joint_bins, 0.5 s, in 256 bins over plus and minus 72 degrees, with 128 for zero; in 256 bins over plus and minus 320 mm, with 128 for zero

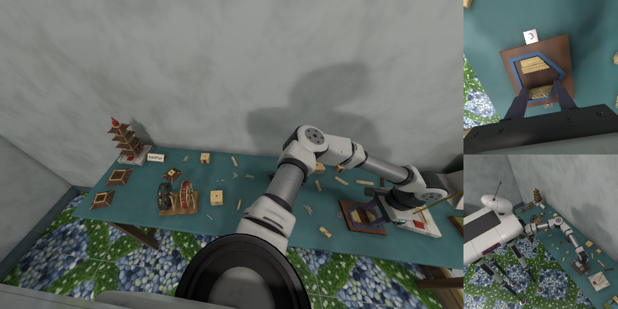R joints 18 94 105 83 85 77 -10, 546 -494 36, 1 1 -100, 100 0 1, 50. Torso joints 628. Base. Camera 248 10 638, 67 9 -74, 13 -99 0

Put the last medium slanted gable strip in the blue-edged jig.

129 127 128 127 128 128 128 110 128 128 128 128
